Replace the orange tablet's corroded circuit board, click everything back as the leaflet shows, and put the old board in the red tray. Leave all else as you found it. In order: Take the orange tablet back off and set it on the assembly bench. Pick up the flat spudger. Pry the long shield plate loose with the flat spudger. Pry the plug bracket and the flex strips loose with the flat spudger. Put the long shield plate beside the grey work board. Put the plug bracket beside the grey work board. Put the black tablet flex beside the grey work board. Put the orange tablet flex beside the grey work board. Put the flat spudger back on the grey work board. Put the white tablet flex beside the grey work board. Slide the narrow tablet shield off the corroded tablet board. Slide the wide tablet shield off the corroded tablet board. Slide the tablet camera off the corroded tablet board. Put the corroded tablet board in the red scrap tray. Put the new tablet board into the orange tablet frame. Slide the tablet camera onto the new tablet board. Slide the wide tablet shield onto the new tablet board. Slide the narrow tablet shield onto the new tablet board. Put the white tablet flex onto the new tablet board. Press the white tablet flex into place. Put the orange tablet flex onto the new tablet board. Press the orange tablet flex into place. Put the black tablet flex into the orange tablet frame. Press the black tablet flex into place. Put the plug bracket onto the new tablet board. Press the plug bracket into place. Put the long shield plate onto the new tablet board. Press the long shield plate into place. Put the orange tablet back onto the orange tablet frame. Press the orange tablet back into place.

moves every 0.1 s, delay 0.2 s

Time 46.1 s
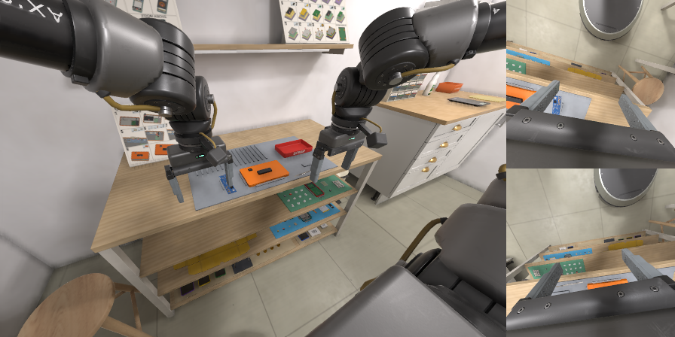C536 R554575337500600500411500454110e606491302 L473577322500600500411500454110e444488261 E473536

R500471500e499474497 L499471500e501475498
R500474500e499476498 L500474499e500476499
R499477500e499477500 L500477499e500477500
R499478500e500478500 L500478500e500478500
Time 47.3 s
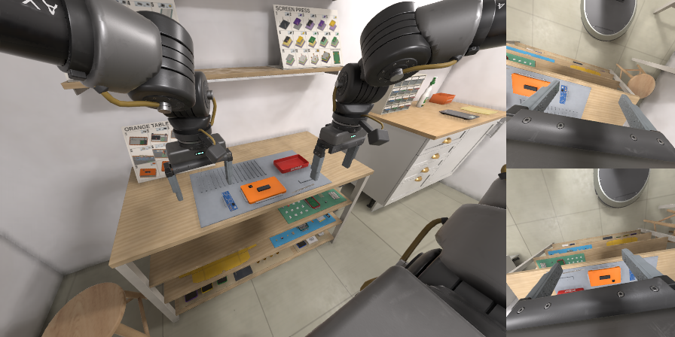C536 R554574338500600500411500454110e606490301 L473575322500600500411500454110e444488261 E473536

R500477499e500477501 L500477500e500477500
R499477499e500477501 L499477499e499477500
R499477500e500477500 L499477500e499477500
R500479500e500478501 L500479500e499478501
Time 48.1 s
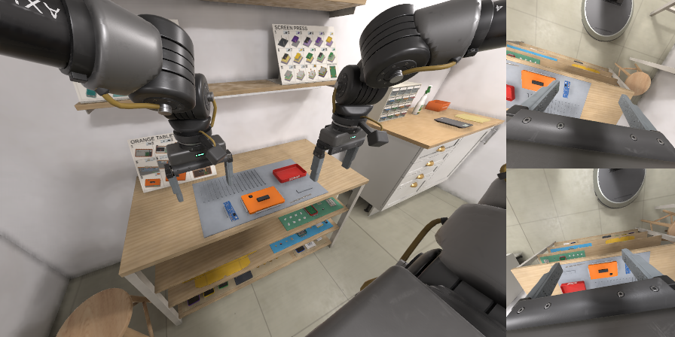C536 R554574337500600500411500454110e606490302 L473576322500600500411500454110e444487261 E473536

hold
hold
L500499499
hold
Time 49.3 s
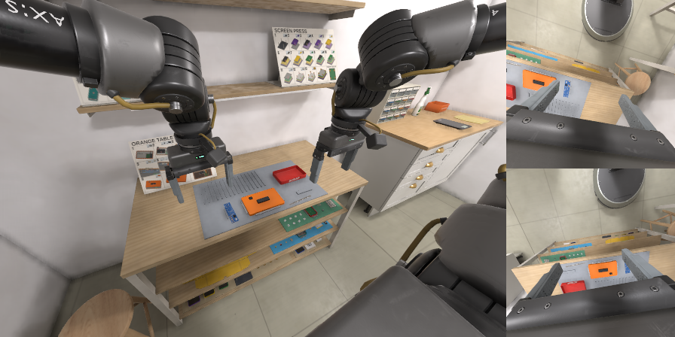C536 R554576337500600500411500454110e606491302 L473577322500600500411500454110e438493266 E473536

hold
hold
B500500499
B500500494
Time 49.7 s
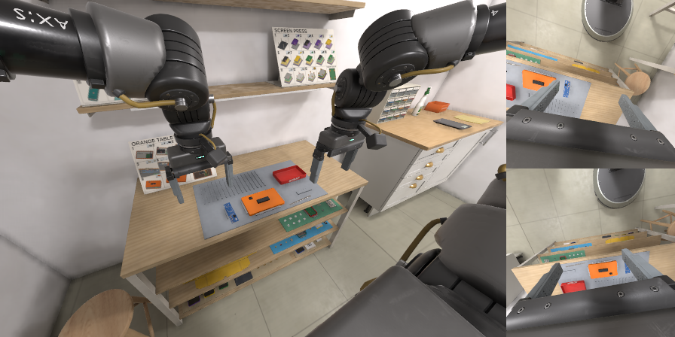C536 R554576337500600500411500454110e606491302 L473577321500600499411500454110e435496269 E473536

B500500486
B500500475
B500500465
L502500500 B500500456
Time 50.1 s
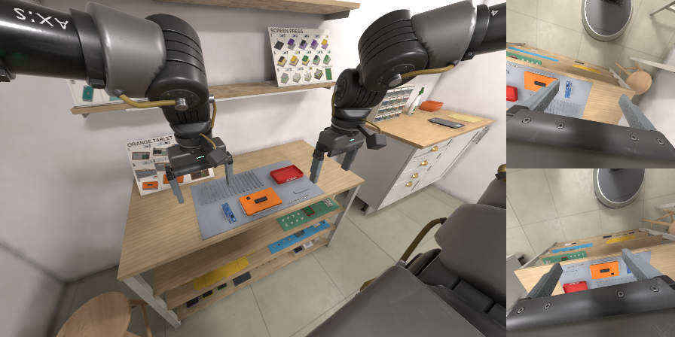C536 R554576337500600500411500454110e606491303 L473577322500600499411500454110e435496268 E473536

R502499499 L502500500 B500500447
B500500439
B500500433
R501500499 L501499499 B500500427
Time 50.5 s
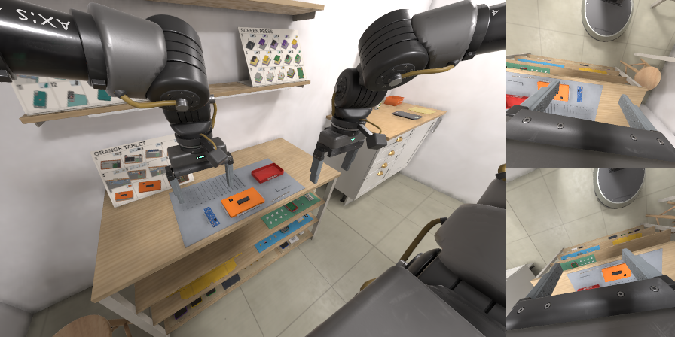C536 R555576337500600500411500454110e604491304 L473577322500600499411500454110e435496267 E473536

B500500423
B500500419
B500500417
B500500416
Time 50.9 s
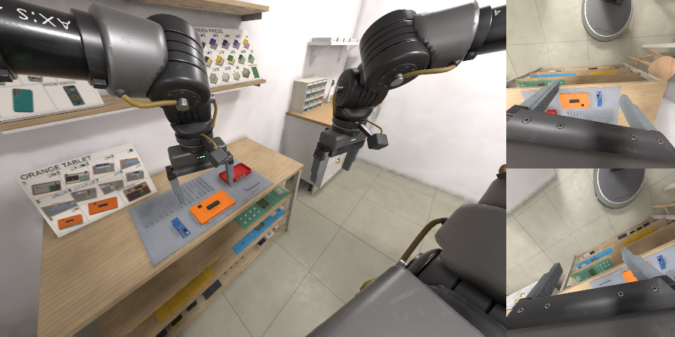C536 R555576337500600500411500454110e604491304 L473577322500600499411500454110e434496266 E473536

B500500415
B500500417
B500500419
L500500500 B500500424
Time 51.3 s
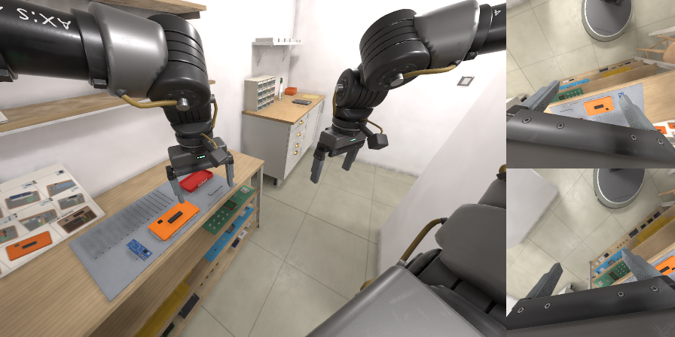C536 R555576337499600500411499454110e607491301 L473577321500600499411500454110e436496269 E473536

B500500428
B500500435
B500500442
B500500451
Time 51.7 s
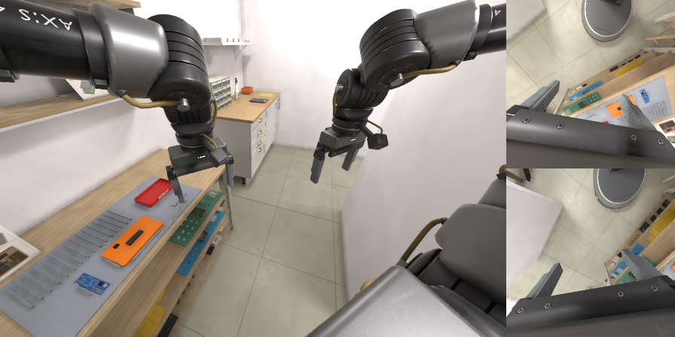C536 R555576337499600500411499454110e604491304 L473577322500600499411500454110e434496267 E473536

L498500499 B500500458
R498500500 B500500468
B500500478
B500500488
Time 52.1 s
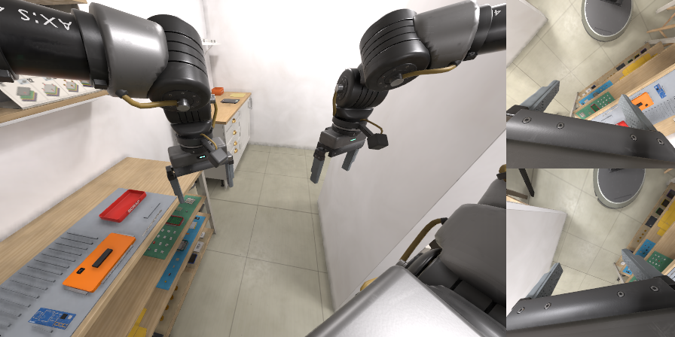C536 R555576337499600500411499454110e606491302 L473577322500600499411500454110e436496269 E473536

R498499501 L498500500 B502500496
B509500501
L498500500 B518500501
R498501502 B528500500
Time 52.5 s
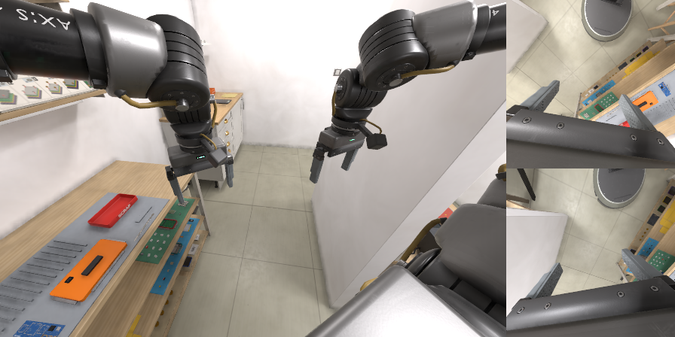C536 R554576338499600500411499454110e606491302 L473577322500600500411500454110e436496269 E473536

B538500500
B547500500
B554500500
B560500500
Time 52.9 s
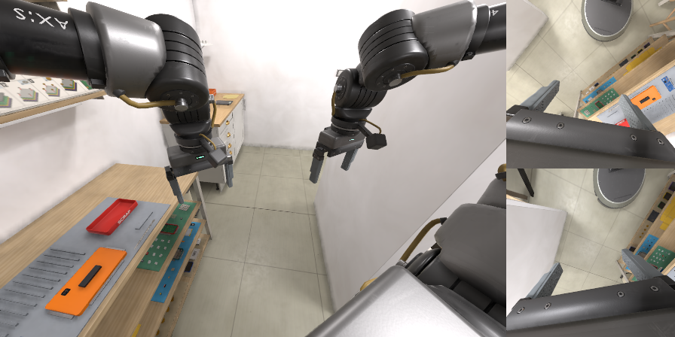C536 R554576338499600500411500454110e607491300 L473577322500600500411500454110e436496267 E473536

B565500500
B568500500
B571500499
B572500499
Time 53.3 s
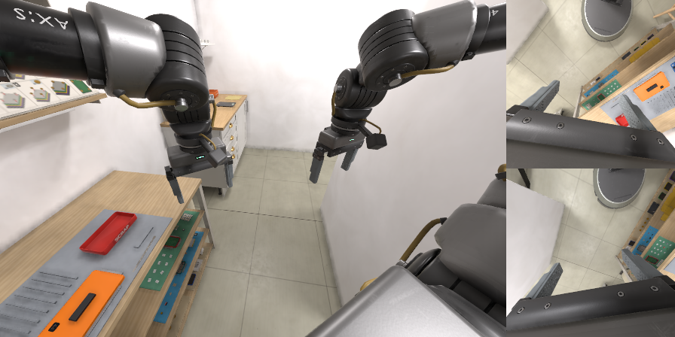C536 R554576337499600500411500454110e608491299 L473577322500600500411500454110e437496266 E473536

B572500499
B569500500
B565500500
B560500500
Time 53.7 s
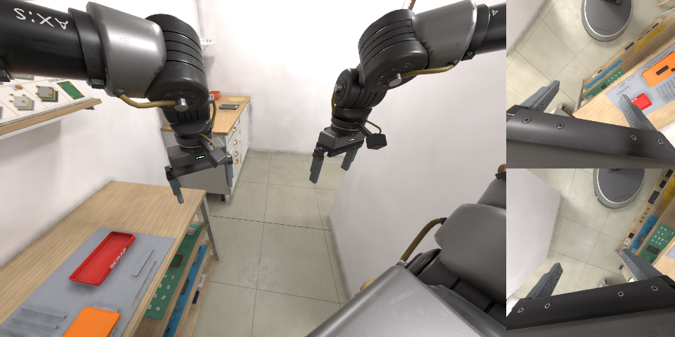C536 R554576337500600500411500454110e606491302 L473577321500600499411500454110e435496269 E473536

B555500500
B548500500
B539500499
B529500499
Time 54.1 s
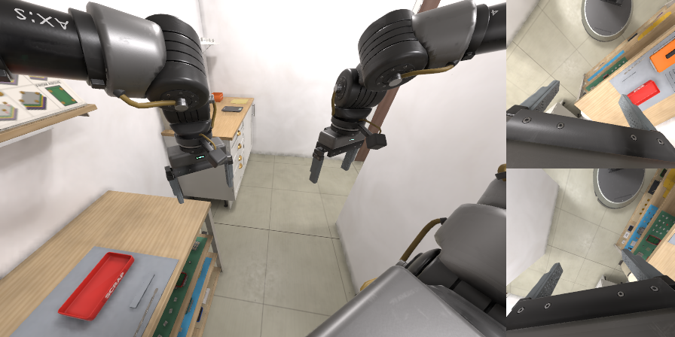C536 R554576337500600500411500454110e607491299 L473577321500600499411500454110e437496266 E473536

B520500500
B510500500
B503500503
B500500511
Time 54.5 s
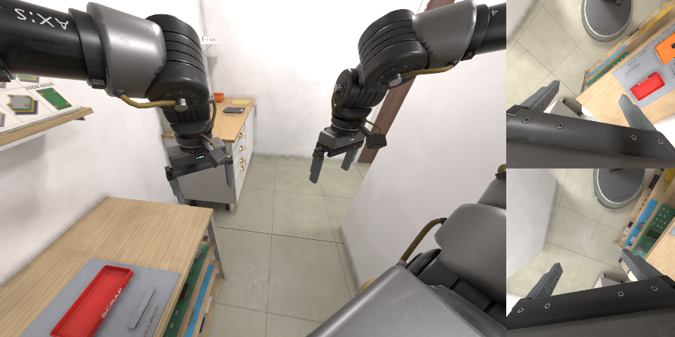C536 R554576337500600500411500454110e607491301 L473577321500600499411500454110e436496267 E473536

B499500522
R498500501 B499500533
B500500543
L497500500 B500500552
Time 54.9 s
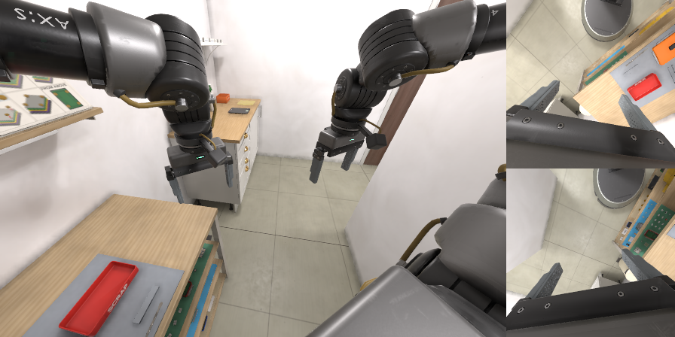C536 R554576337499600500411499454110e606491301 L473577322500600500411500454110e435496270 E473536

R498499500 B500500560
B500500567
R499499499 B500500572
B500500577
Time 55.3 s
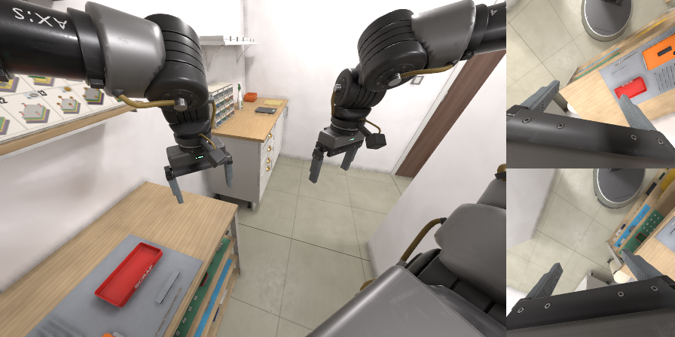C536 R554576338499600500411499454110e608491299 L472577321500600499411500454110e437496270 E473536

R499500500 L499500500 B500500581
B500500582
L499500499 B500500584
B500500583
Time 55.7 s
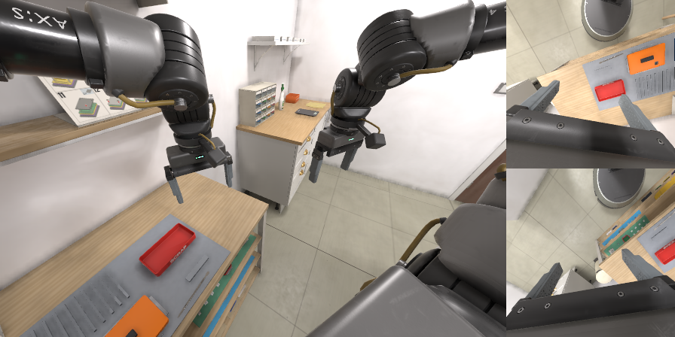C536 R554576338500600500411500454110e608491299 L472577321500600499411500454110e437496271 E473536

B500500582
B500500579
B500500573
B500500567
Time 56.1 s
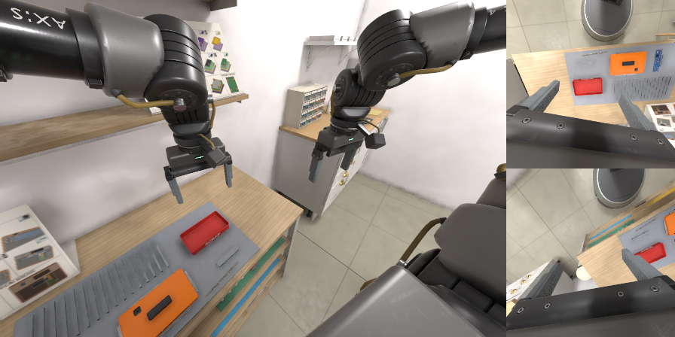C536 R554576338500600500411500454110e608491299 L472577321500600499411500454110e437496271 E473536

B500500560
B500500551
R501500499 B500500542
B500500534
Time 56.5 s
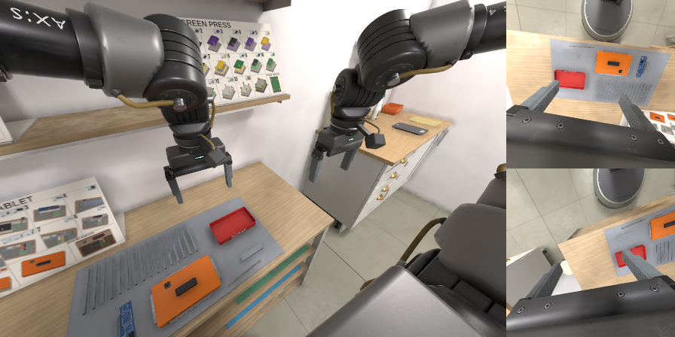C536 R554576338500600500411500454110e608491300 L472577321500600499411500454110e436496270 E473536

L502500500 B500500523
B500500513
R502500499 L502500500
hold
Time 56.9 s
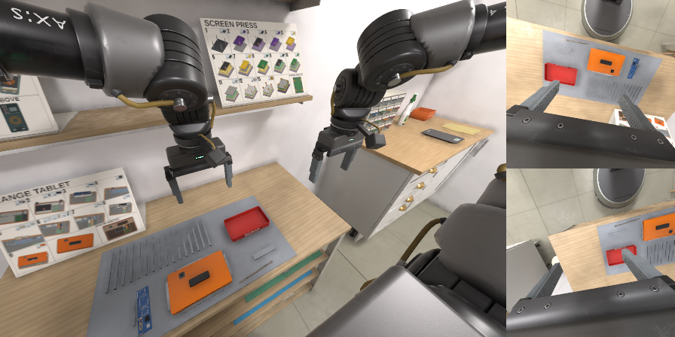C536 R554576338500600500411500454110e606491302 L473577321500600500411500454110e436496269 E473536

hold
hold
hold
E502501
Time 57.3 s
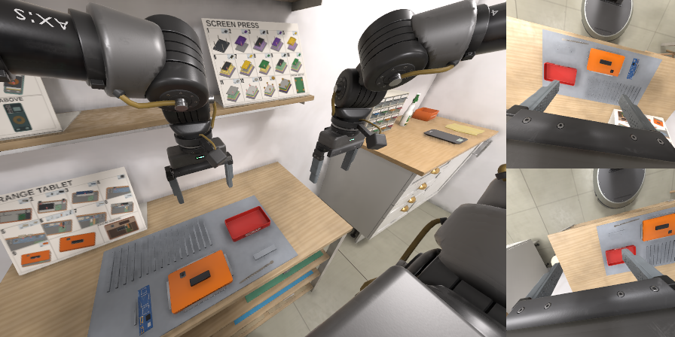C536 R554576337500600500411500454110e606491302 L473577321500600499411500454110e435496269 E473536

E519511
E547527
E577545
E594554
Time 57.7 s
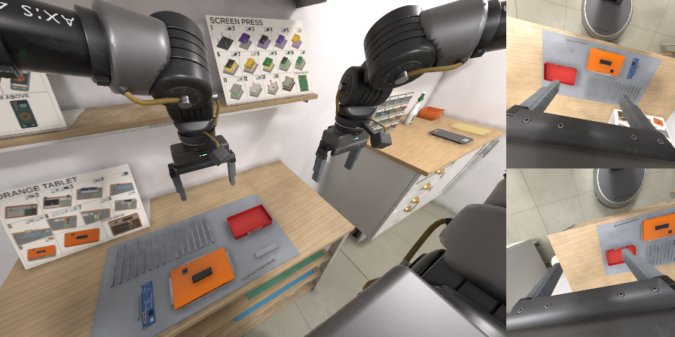C537 R558575336500600500409500457110e609491298 L476577323500600499410500457110e437495271 E475537

E590552
E564537
hold
hold
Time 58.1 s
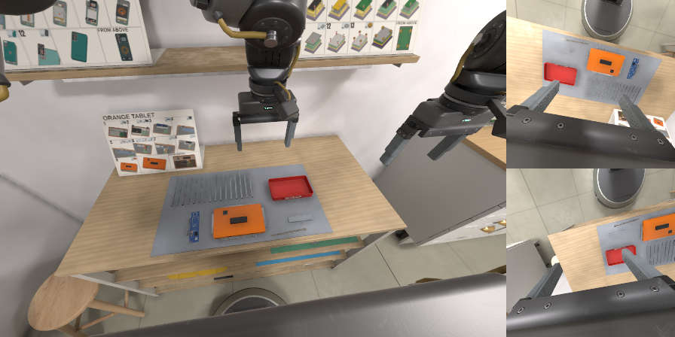C549 R594570310500600500400500492110e628485257 L513572327500600499400500492110e458490293 E495549

hold
hold
hold
hold
L497505498499496500500
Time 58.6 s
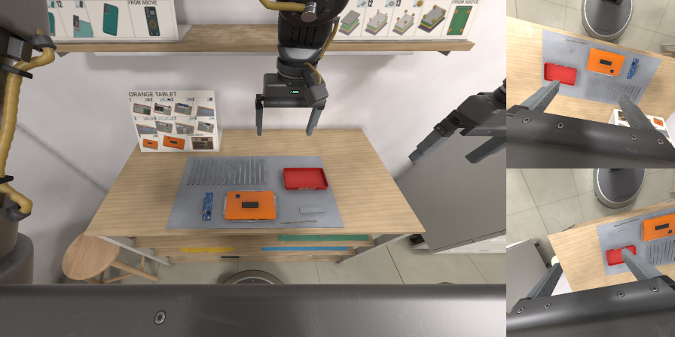C552 R600569303500600500400500500110e630484248 L521570326500600499400500500110e463489296 E500552

L493511497498490500500
L487522494495482499500
L481532492493474498500
L475542489491466497500
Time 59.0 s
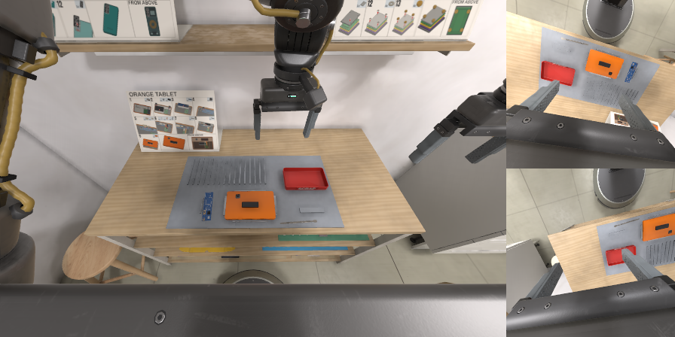C552 R600569303500600500400500500110e630484248 L519573326500600498400500491110e462490298 E500552

L472547488491461496500
L471549487491459494500
L472550487491458493500
L473549488492458492500
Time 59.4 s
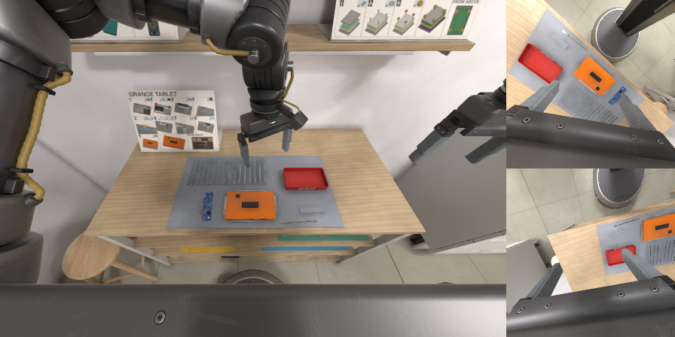C552 R600569303499600500400499500110e630484247 L511587322506599489412500453110e448502311 E500552

L473549489493458491500
L473549490495458490500
L472549490497458489500e442553501
L473548491498458489500e450549495
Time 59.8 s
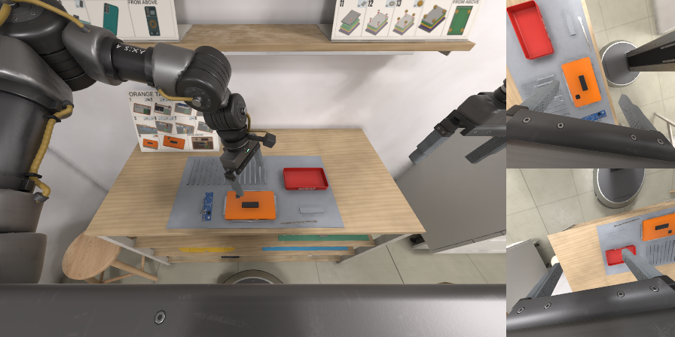C552 R600569303499600500400499500110e630484247 L499610317527596488458500409110e424523321 E500552

L472548492499458489500
L472549494501458489500
L471547495503459490500
L472544495504463491500
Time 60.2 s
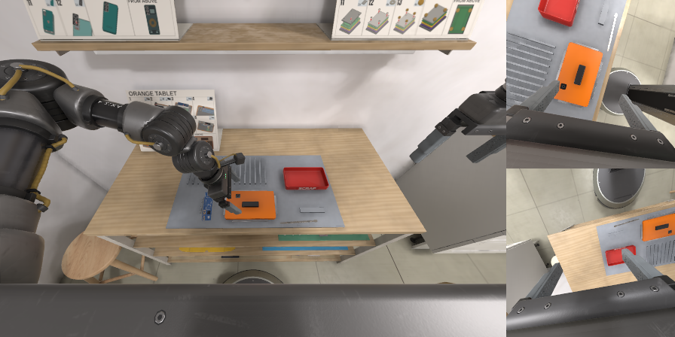C552 R600568303499600500400499500110e630484247 L488629314542590506515500401110e403543320 E500552

L475538496504468493500
L482528497504476495500
L489517499503484497500
L495508500
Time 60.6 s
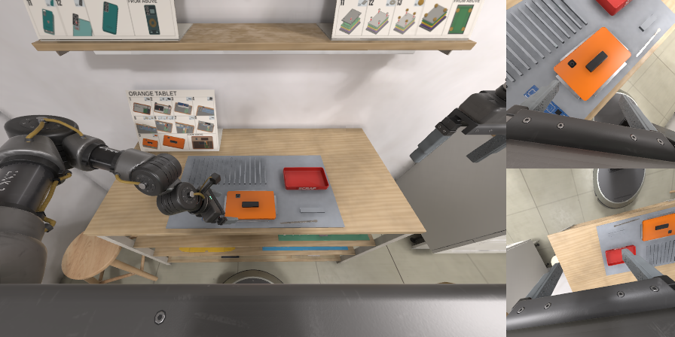C552 R600568303500600500400500500110e630484247 L478644312544585529556499417110e391566314 E500552

L498503500501498500500
hold
L500500500
hold
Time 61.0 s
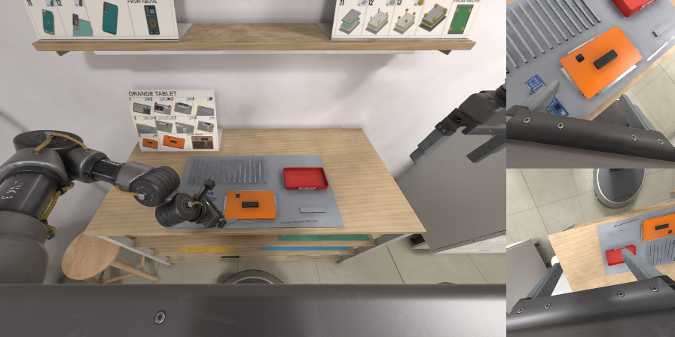C552 R600568303500600500400500500110e630484247 L475649311541583538567500426110e388574310 E500552

hold
R501499500
R502498500501501501500
R504497499502501501500
R506496498502502502500
R507495498503502502500e506501488
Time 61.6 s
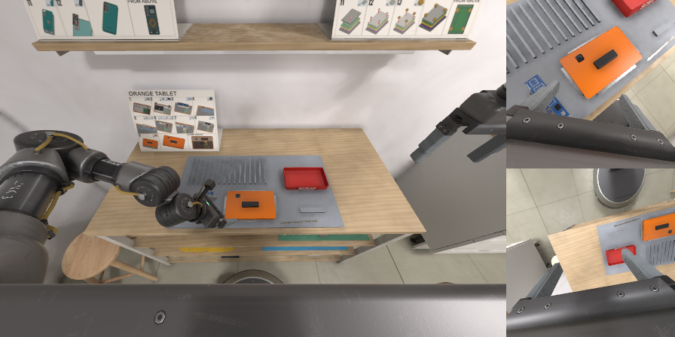C552 R601568303499600500400499501110e630484247 L475649312541583538567500426110e388574310 E500552

R508494498504503503500e507501484
R509493497504503503500e508503482
R510493497504503504500e509507480
R512492497505503504500e510509477
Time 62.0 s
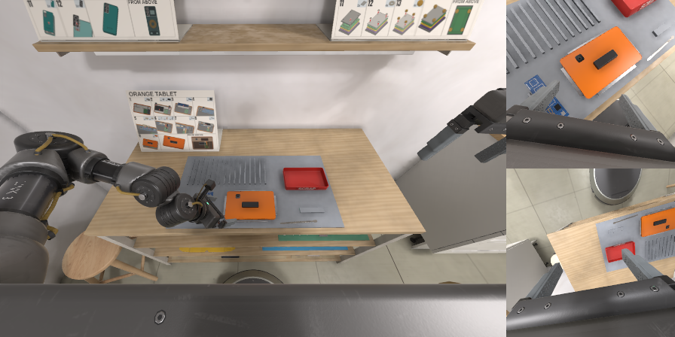C552 R603567302496600505400496504110e633486242 L475649312541583538567500426110e388574310 E500552

R513492496506504505500e512512475
R513492495506504506500e513514474
R512493495507503506500e513517474
R512493496507503507500e514520473
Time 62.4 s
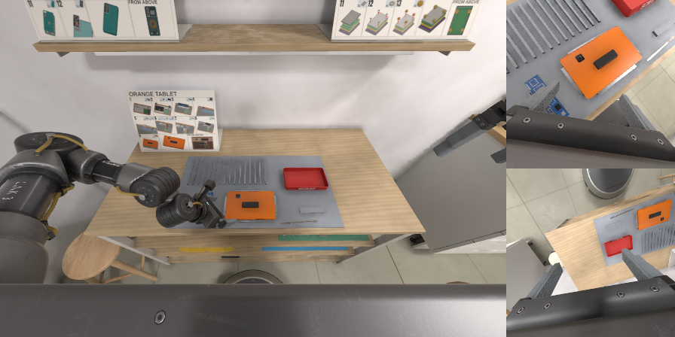C552 R608564301491599512401490508110e637489233 L475649312541583538567500426110e388574310 E500552

R511494496507503508500e515522474
R511495496507502509500e515525475
R510496497508501509500e515528476
R508497498509501509500e515531478
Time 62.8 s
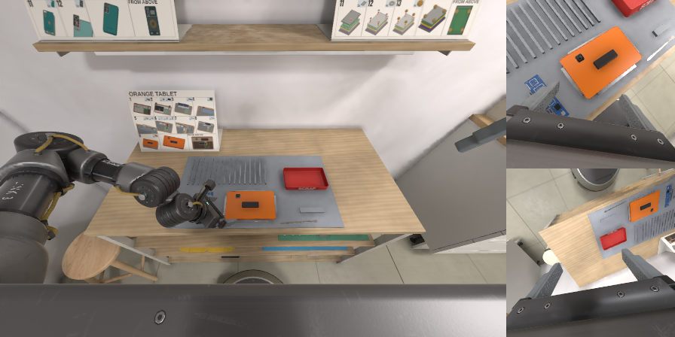C552 R613561299482596522403479511110e643497222 L475649312541583538567500426110e388574310 E500552

R506497499509500509500
R504498500509499510500
R502499502509498510500
R500499504509497510500
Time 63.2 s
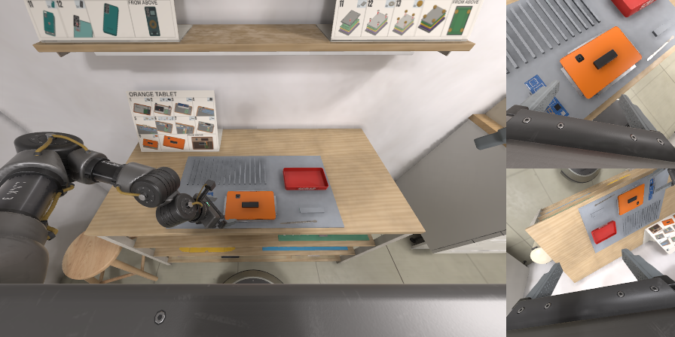C552 R616559298470589533406466508110e649509213 L475649312541583538567500426110e388575310 E500552

R497498506509496510500e512537499
R494497508509494510500e512538506
R491496511509493509500e512537510
R489495512509492508500e510533514
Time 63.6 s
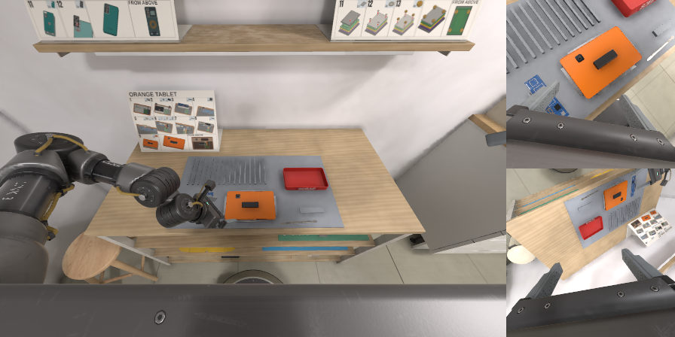C552 R616559300456579542412452499110e654524209 L475649312541583538567500426110e388575310 E500552

R486494513509491507500e510532517
R484491513510490506500e508529520
R482489514510490506500e506525522
R481487514510490505500e504521525
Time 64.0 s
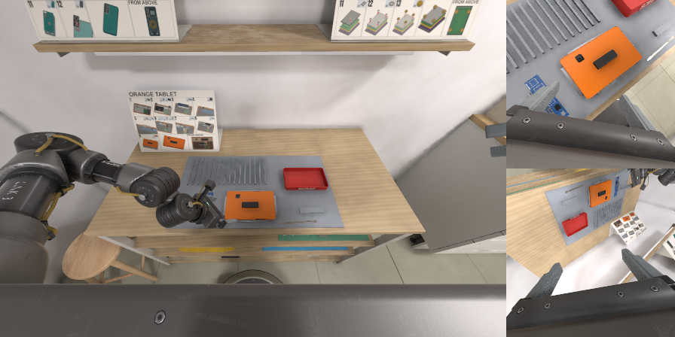C552 R613557303445569546418444486110e659538214 L475649312541583538567500426110e388575310 E500552

R480485514509489503500e505515528
R479483514509489502500e502509530
R478482513509489500500e501503530
R478480511509489499500e500500529
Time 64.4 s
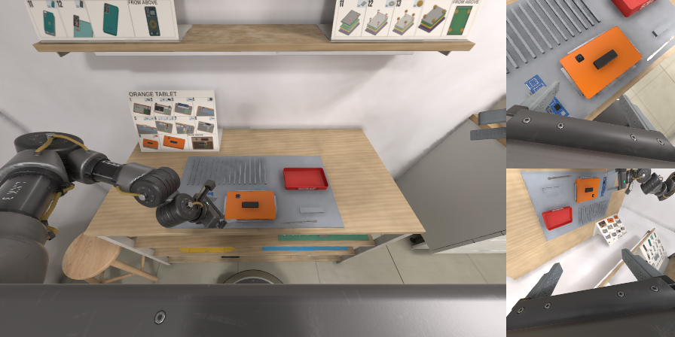C552 R605552310432558546427442464110e661547224 L475649312541583538567500426110e388575310 E500552

R477478509509489498500e499497529
R476481509508489497500e497493528
R472489511505489494500e496485532 Le501497501
R465509513499490490500e492478537
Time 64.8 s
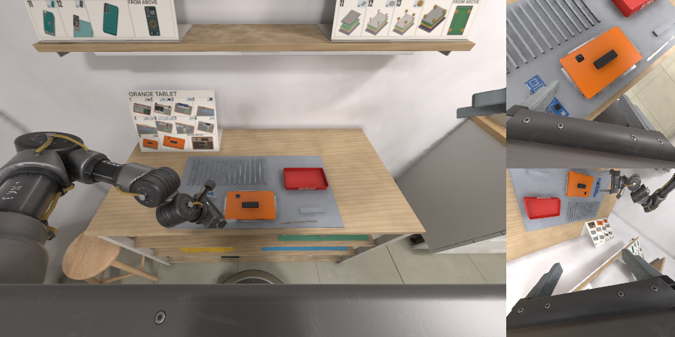C552 R596544314426553541433448447110e661547236 L475649312541583538567500426110e388574310 E500552

R460532514493491485500e488474543
R462549511488493481500e485473546
R468555506487494479500e483473544
R477554501489495478500e480472540
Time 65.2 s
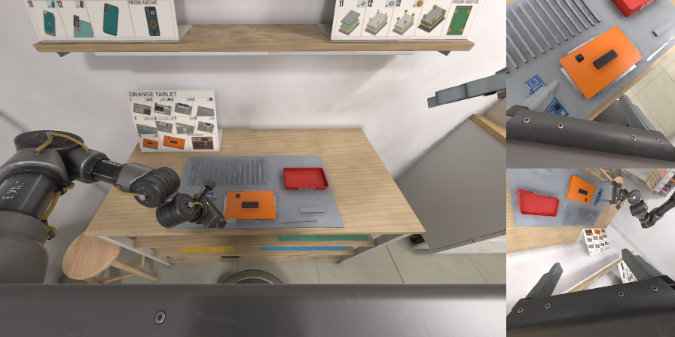C552 R583547319428562531435456437110e658539251 L475649312541583538567500426110e388574311 E500552

R485550497491496478500e479473535
R493544494492496478500e479473531
R498539492493497479500e478475528
R503534492494497480500e479477524
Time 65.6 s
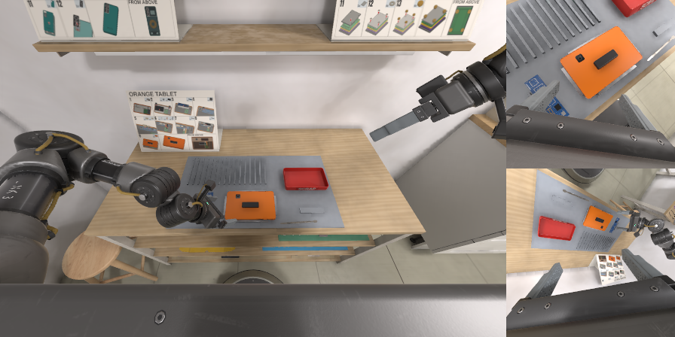C552 R573568320448584514428467439110e651528267 L475649312541583538567500426110e388574310 E500552

R506530492496497482500e479479520
R510525493496497483500e481480517
R512520493497498485500e482482514
R512515494498499487500e483485512
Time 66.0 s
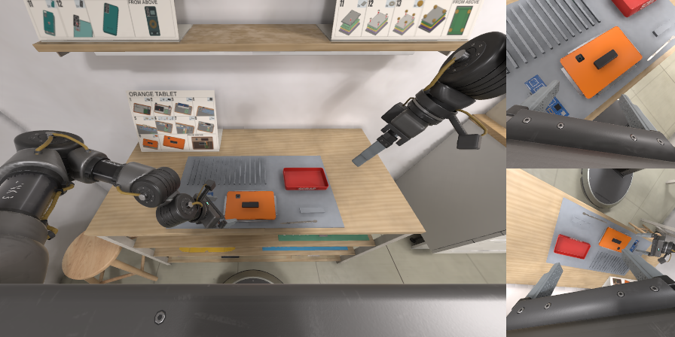C552 R574583317473596505424482438110e642519277 L475649312541583538567500426110e388574310 E500552

R511512495499499488500e485486510
R509510496499499490500e487488508
R508507496499499492500e490491506
R506504497499499495500e493494504
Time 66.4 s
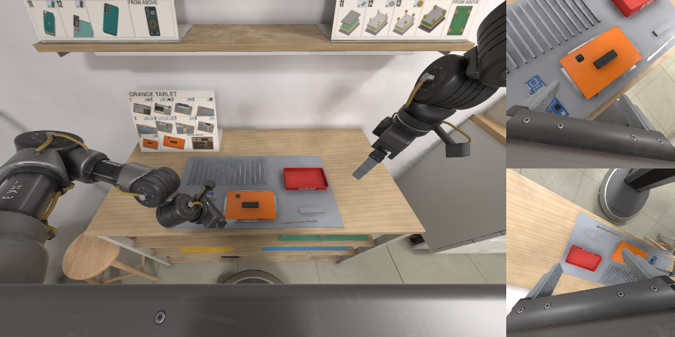C552 R578589315489599501423493437110e636513282 L475649312541583538567500426110e388574310 E500552

R504502499499499497500
hold
hold
hold
